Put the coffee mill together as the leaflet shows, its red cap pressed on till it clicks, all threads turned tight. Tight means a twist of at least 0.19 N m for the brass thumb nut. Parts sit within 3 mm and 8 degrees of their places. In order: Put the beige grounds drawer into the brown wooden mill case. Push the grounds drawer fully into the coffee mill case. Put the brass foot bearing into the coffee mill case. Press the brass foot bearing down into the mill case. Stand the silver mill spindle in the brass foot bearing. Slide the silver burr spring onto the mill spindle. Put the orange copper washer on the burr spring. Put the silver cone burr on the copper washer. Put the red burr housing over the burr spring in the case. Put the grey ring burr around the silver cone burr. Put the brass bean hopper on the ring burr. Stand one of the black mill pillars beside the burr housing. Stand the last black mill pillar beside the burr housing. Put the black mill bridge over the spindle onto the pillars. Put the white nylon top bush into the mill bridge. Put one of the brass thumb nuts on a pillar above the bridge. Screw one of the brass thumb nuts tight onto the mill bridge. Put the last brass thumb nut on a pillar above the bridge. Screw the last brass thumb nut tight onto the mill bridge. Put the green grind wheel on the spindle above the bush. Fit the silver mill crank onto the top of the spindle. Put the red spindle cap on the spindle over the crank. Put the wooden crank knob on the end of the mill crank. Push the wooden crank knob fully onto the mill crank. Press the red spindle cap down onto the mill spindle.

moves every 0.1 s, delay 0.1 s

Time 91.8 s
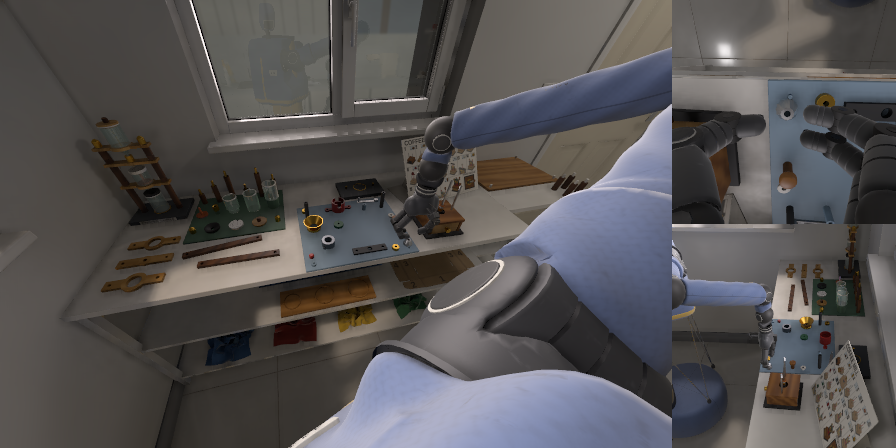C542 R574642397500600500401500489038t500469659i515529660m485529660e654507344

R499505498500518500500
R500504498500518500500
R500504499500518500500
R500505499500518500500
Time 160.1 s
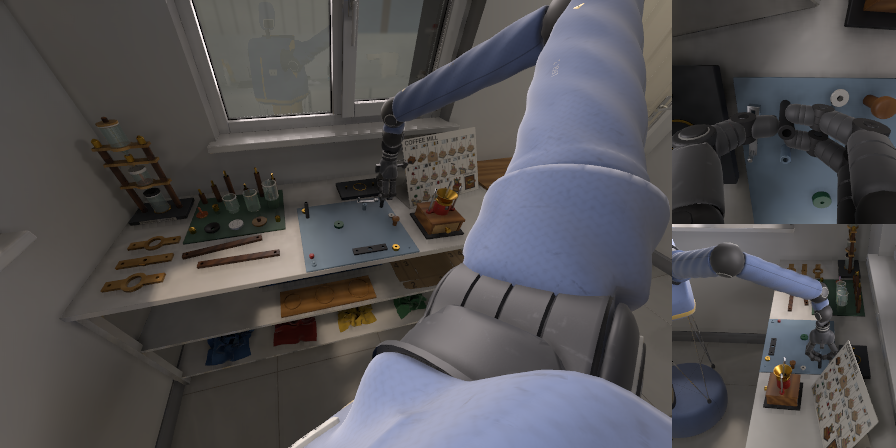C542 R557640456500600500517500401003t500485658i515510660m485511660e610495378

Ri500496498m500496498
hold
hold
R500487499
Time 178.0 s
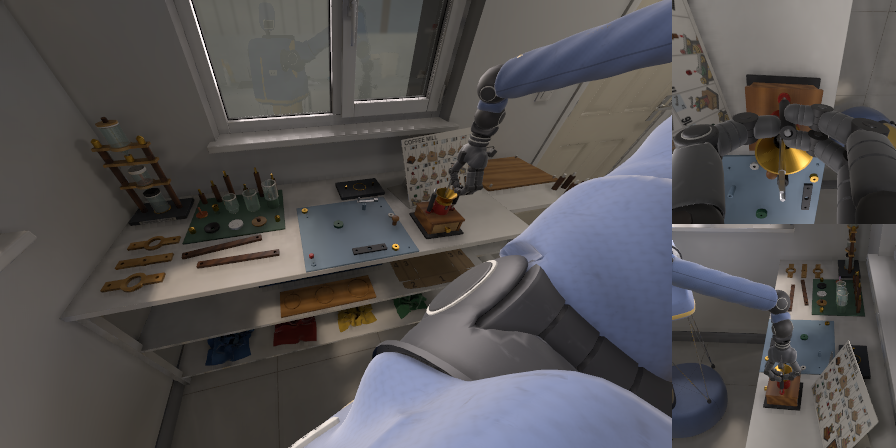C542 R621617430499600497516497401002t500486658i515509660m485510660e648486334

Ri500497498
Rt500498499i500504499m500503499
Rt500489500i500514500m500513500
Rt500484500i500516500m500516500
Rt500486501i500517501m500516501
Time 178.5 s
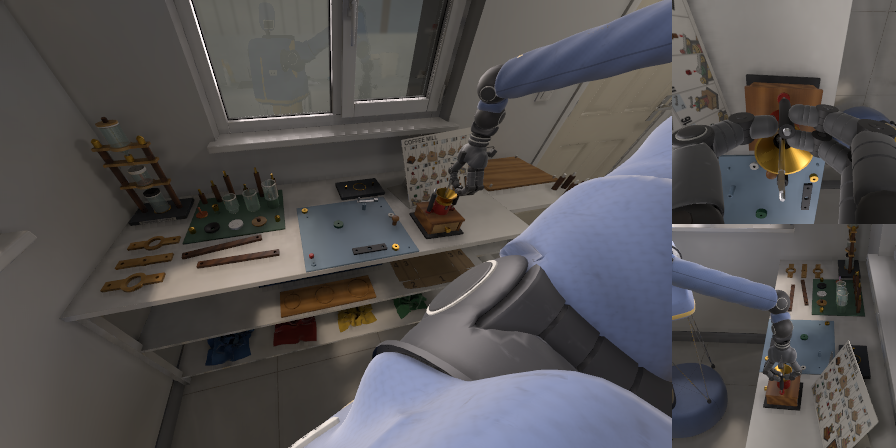C542 R621617430499600497516497401022t500476658i515520659m485521660e648486334

R500498499i500510500
Rt500497500i500505500
hold
hold
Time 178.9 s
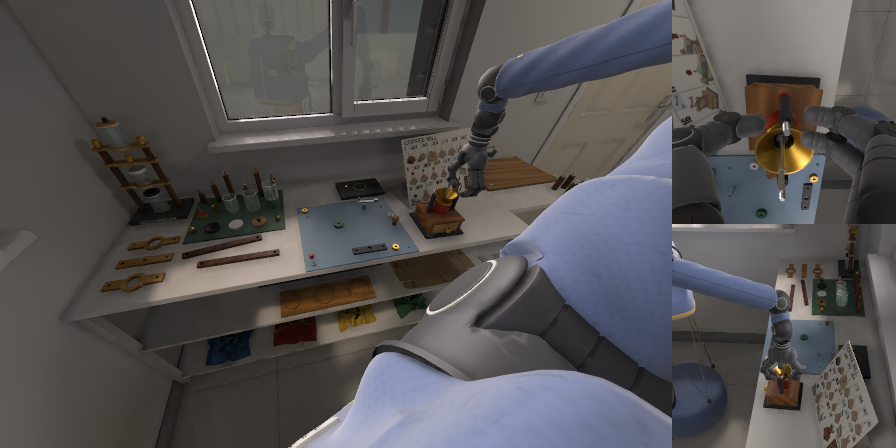C542 R621617430499600497516497401039t500468659i515530660m485530660e648486334

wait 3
R500496499
R500487499
R500475498
R499461498
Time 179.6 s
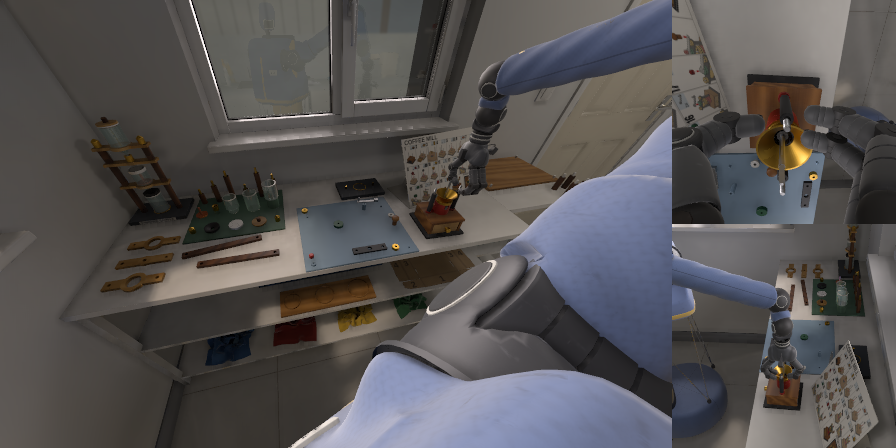C542 R621612430499600497516497401039t500468659i515530660m485530660e647483332

R496455497
R483464491
R469479484
R459498480
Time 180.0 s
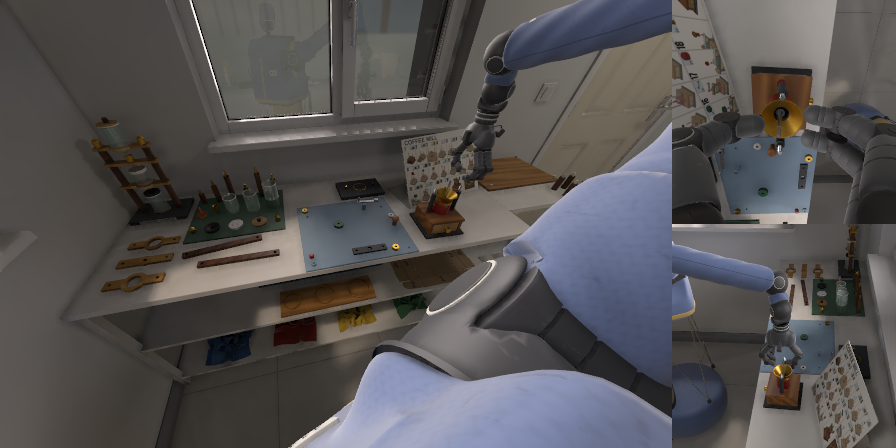C542 R614597427499600498516498401039t500468659i515530660m485530660e645476328

R456511478500499500500
R455517477
R455516477
R456515477
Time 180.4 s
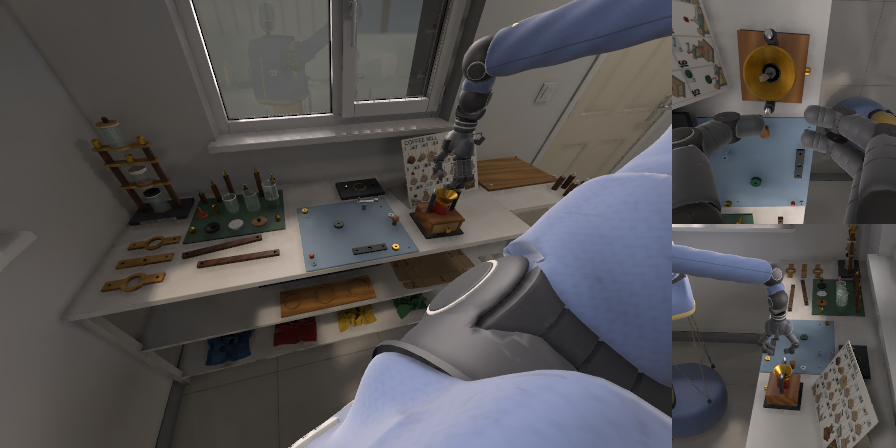C542 R595604418500600498517498401039t500468659i515530660m485530660e646479330

R456515477500499501500
R455516478501499501500
R455516478
R456516478
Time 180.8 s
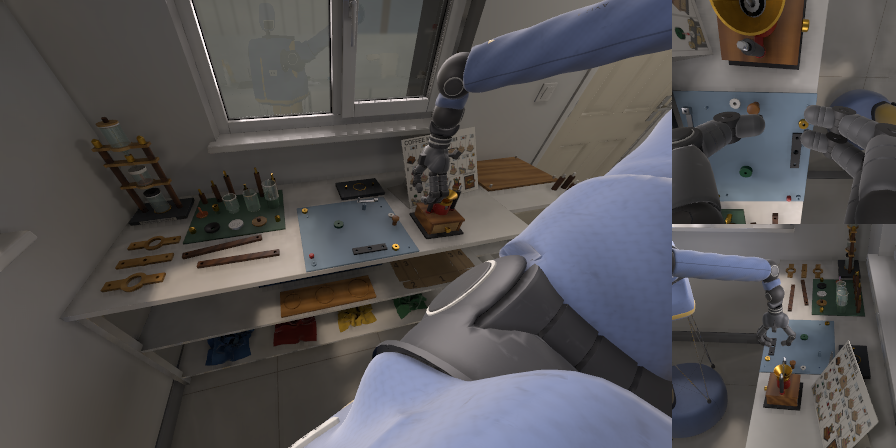C542 R576611409500600499518499402039t500468659i515530660m485530660e646485337

R455516477
R455516477500499501500
R455516477
R458515479
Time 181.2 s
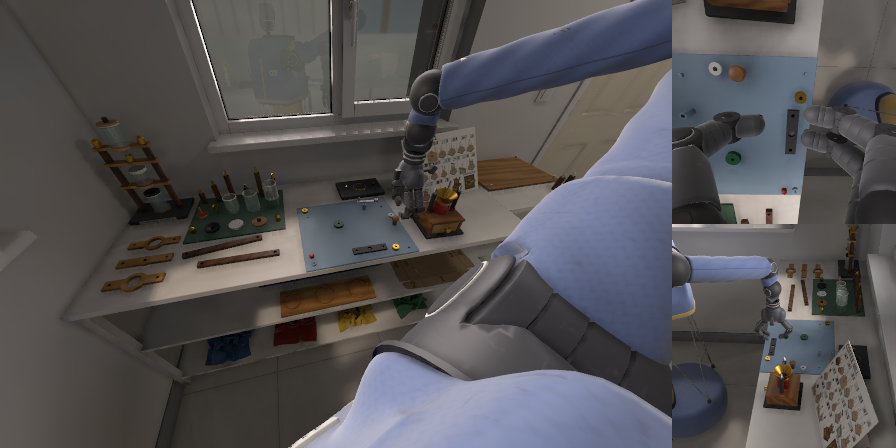C542 R556619400500600499519499402039t500468659i515530660m485530660e643493349

R462516481
R468519483500499500500
R475521486e492528526
R479521489501500501500
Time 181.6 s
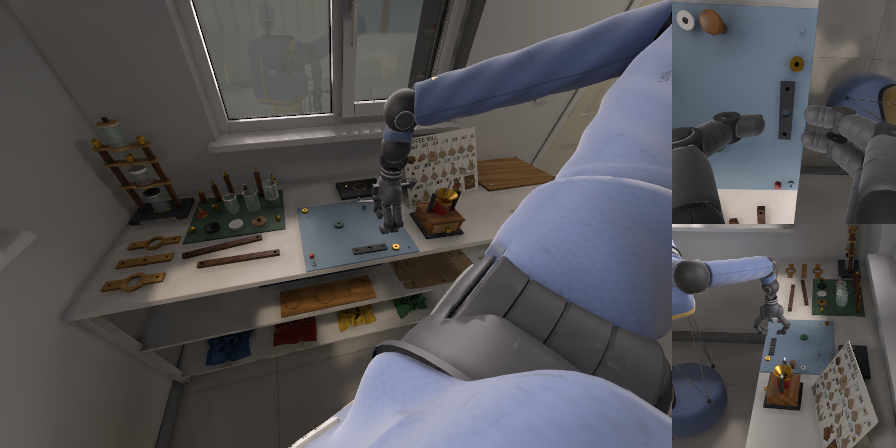C542 R543628393501600499520499402039t500468659i515530660m485530660e637501362

R482527490
R487532492
R492530495
R496522498
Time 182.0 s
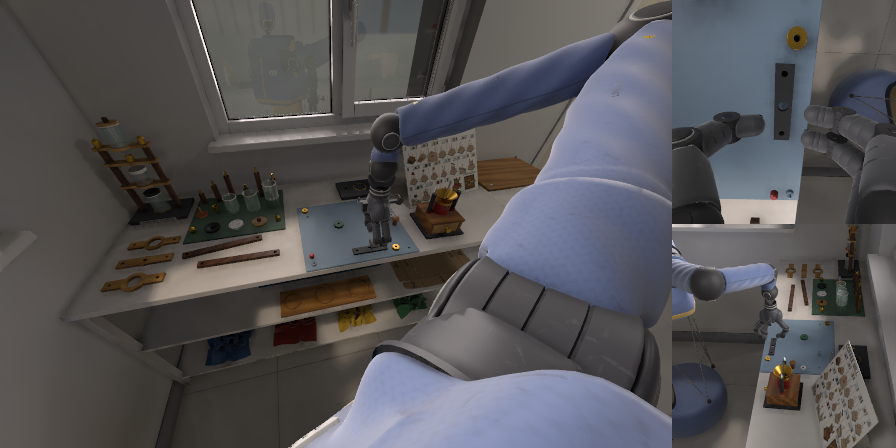C542 R537641390500600500519500402039t500468659i515530660m485530660e632509370

R499512499
hold
hold
R499498498
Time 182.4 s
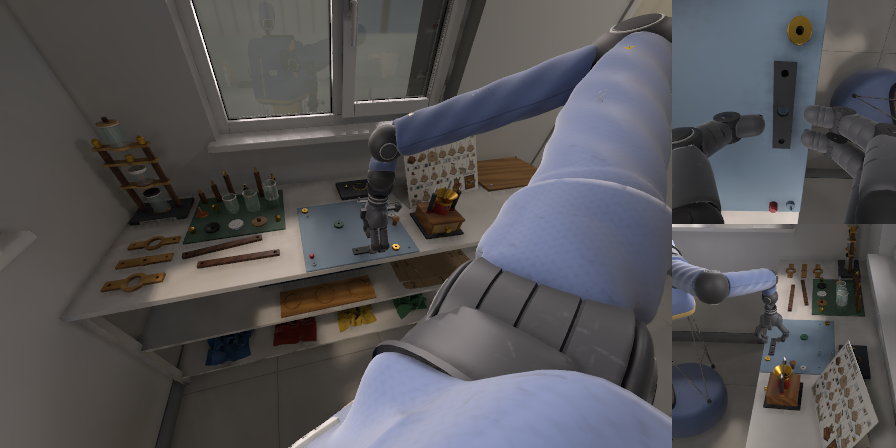C542 R536644390500600500519500402039t500468659i515530660m485530660e631511371

hold
R499504499
R500512500
R500517501500499500500
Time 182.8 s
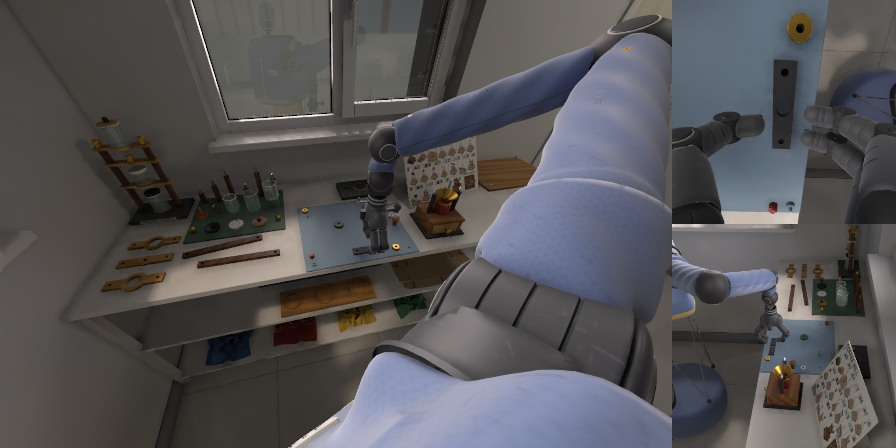C542 R536647390500600500519500402039t500468659i515530660m485530660e631512372

R500518501
R500514499
R500509498
R499504499
